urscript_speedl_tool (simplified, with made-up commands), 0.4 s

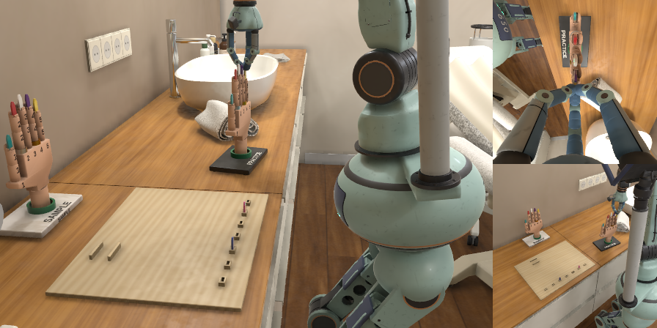R -6 223 1304, -1 100 0, -67 0 74, 0, tips 0 -5 147, 5 4 146, -6 3 146. Base. Camera 482, 0 36 93, 100 1 0

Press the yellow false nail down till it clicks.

speedl(in_tool([0.001, 0.000, -0.065, 0.00, 0.00, 0.00]), a=5)
rq_move(223)
set_thumb([0.000, -0.048, 0.008])
set_index([0.045, 0.026, 0.013])
set_middle([-0.043, 0.025, 0.010])
set_base([0.000, 0.000, 0.000])
